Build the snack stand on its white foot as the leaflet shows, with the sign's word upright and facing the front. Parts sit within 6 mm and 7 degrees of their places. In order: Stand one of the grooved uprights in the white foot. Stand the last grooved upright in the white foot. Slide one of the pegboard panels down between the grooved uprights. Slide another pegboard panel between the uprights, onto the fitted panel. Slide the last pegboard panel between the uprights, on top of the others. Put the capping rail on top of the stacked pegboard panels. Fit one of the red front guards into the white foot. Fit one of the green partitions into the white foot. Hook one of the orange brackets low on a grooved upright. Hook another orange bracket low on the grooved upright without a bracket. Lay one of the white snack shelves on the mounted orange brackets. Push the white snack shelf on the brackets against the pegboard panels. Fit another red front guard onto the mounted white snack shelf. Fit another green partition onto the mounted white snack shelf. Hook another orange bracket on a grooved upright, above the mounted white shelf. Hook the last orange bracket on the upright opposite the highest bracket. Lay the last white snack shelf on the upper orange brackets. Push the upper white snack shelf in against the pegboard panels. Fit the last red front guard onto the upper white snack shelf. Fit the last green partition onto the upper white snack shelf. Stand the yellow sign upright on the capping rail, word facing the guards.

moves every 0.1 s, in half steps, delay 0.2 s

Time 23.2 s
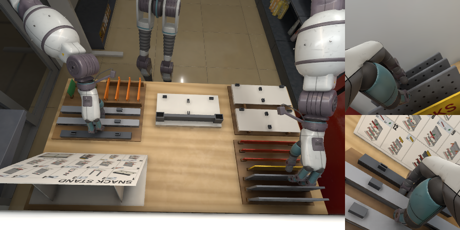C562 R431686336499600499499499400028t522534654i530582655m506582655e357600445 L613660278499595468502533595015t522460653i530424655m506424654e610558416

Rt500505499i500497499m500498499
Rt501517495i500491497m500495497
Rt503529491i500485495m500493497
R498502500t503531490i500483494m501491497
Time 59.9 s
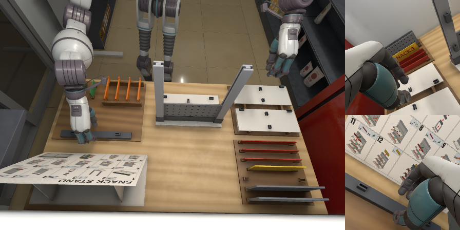C562 R428679322499600500499499400038t521529653i530587655m506587655e394650455 L610640376500599485496515599016t522460653i530424655m505424654e647527496

L501508418498500499500
L504502404496500499500
L505498400494502499500
L503496401494502499500
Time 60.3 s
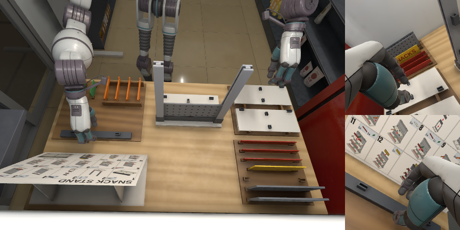C562 R427679322499600500499500400038t521529653i530587655m506587655e394650455 L610641362500599485497515599016t522460653i530424655m505425654e648535485

L503496401494500499500
L504496403492500500500
L504498404492502500500
L506500404491502498500e489666462
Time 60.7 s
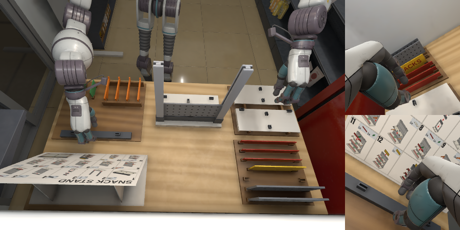C562 R427679322499600499499499400038t521529653i530587655m506587655e394650455 L611641340500598482498518598016t522460653i530424655m505424654e649556475

L506502402491500498500e472666449
L501500397491500498500e457642438
L501506397491502498500e446618428
L498506394491502498500e439598422
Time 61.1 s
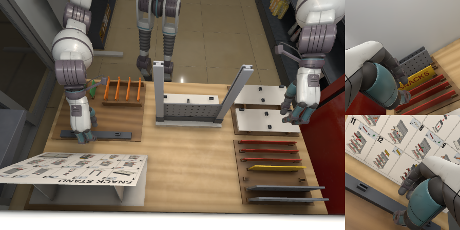C562 R428678322499600499499499400038t521529653i530587655m506587655e394650455 L612641320499597477499523597016t522460653i530424655m505424654e644590465

L500510395491502498500e429588418
L500514395491500498500
L500514395491500496500
L499522398491500496500
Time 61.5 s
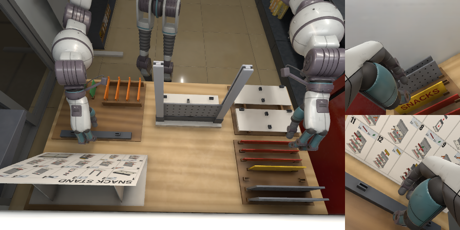C562 R427679322499600500499500400038t521529653i530587655m506587655e394650455 L612643297499596473501527596016t522460653i530424655m505424654e629608447

L500530402493500497500
L500536412493500497500
L500542430
L500546455495500497500
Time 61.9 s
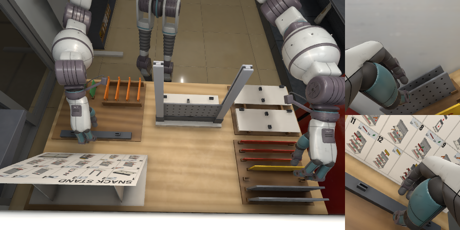C562 R427679322499600499499499400038t521529653i530587655m506587655e394650455 L612650274499595469502531595016t522460653i530424655m505424654e611613429

L501542479
L503528493
L502514500
L500502500
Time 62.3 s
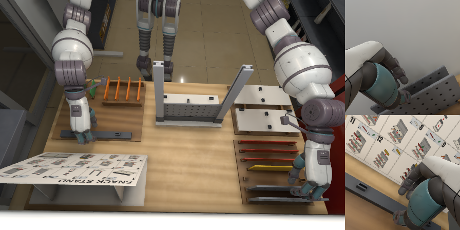C562 R427679322499600500499500400038t521529653i530587655m506587655e394650455 L613658268499595468502532595016t522460653i530424655m505424654e603615423

hold
hold
R498500500 L498500499
R494500501 L493500497 B500501501
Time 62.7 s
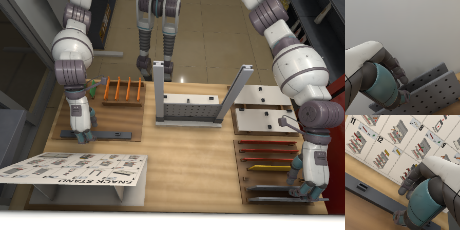C562 R427679322499600500499500400038t521529653i530587655m506587655e394650455 L613659268500594467502533594016t522460653i530424655m505424654e603615423

R488500503 L487500497 B500503502
R484500504 L483500496 B500504503
R481500505500502500500 L478500495500502500500 B500505504
R475500506 L470500495 B500507505
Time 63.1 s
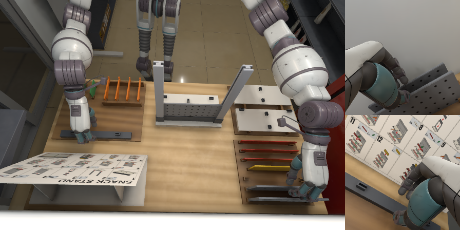C562 R427679322499600499499499400038t521529653i530587655m506587655e394650455 L612659268500594467502533594016t522460653i530424655m505424654e604615423

R469500509500502500500 L464498494500502500500 B500508506
R463500510500504500500 L459500493500504500500 B500509506
R457500511 L453500492500504500500 B500511507
R453500512500504500500 L447500491500504500500 B500512508
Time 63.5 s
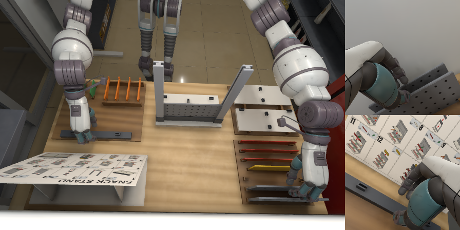C562 R427679322499600499499499400038t521529653i530587655m506587655e394651455 L613659268500594467502533594016t522460653i530424655m505424654e607616423

R451500512 L445500491500504500500 B500512509
R448502514500504500500 L441502491 B500513510
R444500515500504500500 L435500490500504500500e484502491 B500514510
R442500517500504500500 L433500488500506500500 B500515511
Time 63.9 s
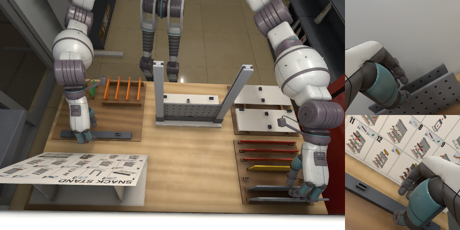C562 R427679322499600499499499400038t521529653i530587655m506587655e396652456 L612659268500594467502533594016t522460653i530424655m505424654e611618424

R438500515500504500500 L433498487 B500516511
R438502516502506500500 L427504490500504500500 B499516511
R436500516 L425502488500506500500 B499517512
R434498518500504500500 L427498487500506500500 B500517512
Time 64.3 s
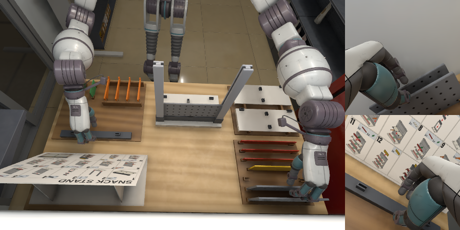C562 R427679322500600500499500400038t521529653i530587655m506587655e398652456 L612660268500594467502533594016t522460653i530424655m505424654e617620424

R434500519500506502500 L426496488 B500517512
R434502519500506500500 L424502488500504500500 B500517512
R433500516500504500500 L424500487500506500500 B500516512
R435500515500504500500 L426498488500506500500 B500516512
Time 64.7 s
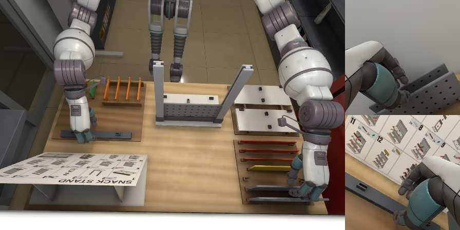C562 R427679322499600500499500400038t521529653i530587655m506587655e400652457 L613659268500594467502533594016t522460653i530424655m505424654e621622424

R437502517500504500500 L426498488500504500500 B500516512
R437500518500504500500e464492523 L431500488500504500500 B500516511
R443498515500504500500e466492521 L435500489500504500500 B500515510
R443500514500506500500 L437500489500504500500 B500514510
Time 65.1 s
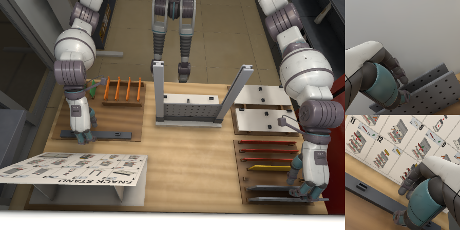C562 R428679322499600499500499400038t521529653i530587655m506587655e402650457 L613659268500594467502533594016t522460653i530424655m505424654e625623423

R447504516 L439502490500504500500 B500514510
R449500513500504500500 L443498489500504500500 B500513509
R454498510 L449498491500504500500e481496487 B500512508
R458500510500504500500 L454502492 B500510508
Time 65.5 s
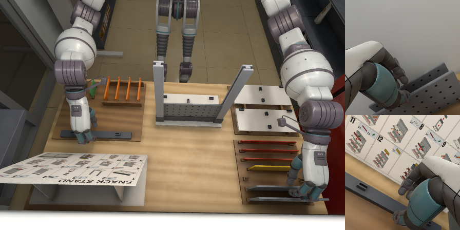C562 R428679322499600499499499400038t521529653i530587655m506587655e404650458 L613659268500594467502533594016t522460653i530424655m505424654e628624423

R464500509 L460500494500502500500 B500509507
R468502509 L462498495 B500508506
R472500507500502500500 L468498495500502500500 B500507505
R478500505 L476500495500502500500 B500506504
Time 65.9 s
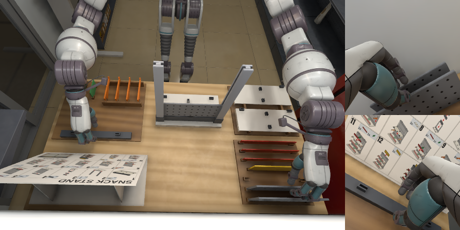C562 R428679322499600499500499400038t521529653i530587655m506587655e406649458 L613659268500594467502533594016t522460653i530424655m505424654e630624423

R484500504 L484500496500502500500 B500504503
R490500502 L488502498 B500503502
R494500502
L496500500
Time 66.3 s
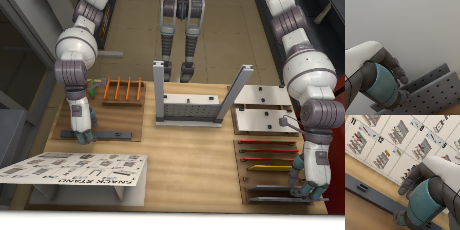C562 R428679322499600499500499400038t521529653i530587655m506587655e406648458 L614659268500594467502533594016t522460653i530424655m505424654e631624423

hold
hold
hold
hold
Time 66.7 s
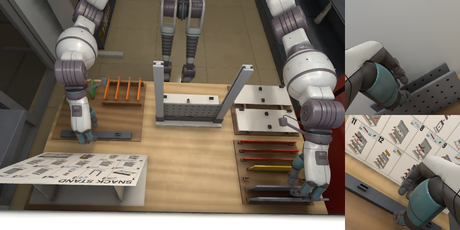C562 R428679322499600499500499400038t521529653i530587655m506587655e406648458 L613659268500594467502533594016t522460653i530424655m505424654e631624423

L508510504
L512520506502498500500
L512528506
L506528502
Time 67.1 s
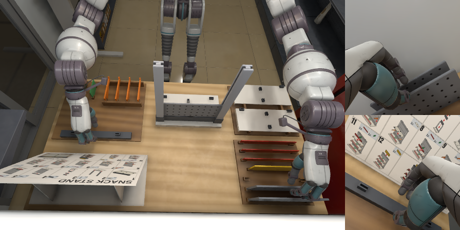C562 R428679322499600499500499400038t521529653i530587655m506587655e406648458 L615662269500595468501532595016t522460653i530424655m505424654e632625424

L502530502
L498526500
L500516500
hold
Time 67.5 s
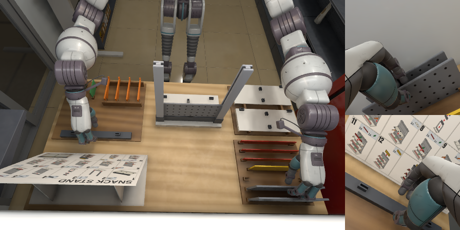C562 R428679322499600499500499400038t521529653i530587655m506587655e406648458 L615668269500595468501532595016t522460653i530424655m505424654e631627424

hold
hold
Lt500497500i500502500m500501500
Lt500494500i500506500m500505500
hold
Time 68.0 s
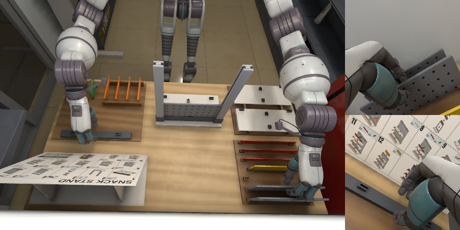C562 R428679322499600499500499400038t521529653i530587655m506587655e406648458 L616668269501595468501532595015t522460653i530425655m505425654e631627424

Lt499494500i500506500m500505500
Lt499495500i500506500m500505500
Lt500499499i500502499m501500500
Lt501492497i500506498m501502499
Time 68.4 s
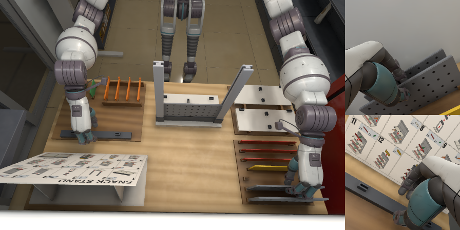C562 R428679322499600499500499400038t521529653i530587655m506587655e406648458 L616668269501595468501532595005t522455654i530430655m505429655e631627424

Lt502484494i499510496m501504498
L500496500t502478492i499514494m500506497
L500480500t502480493
L498460500t502480493m500506497
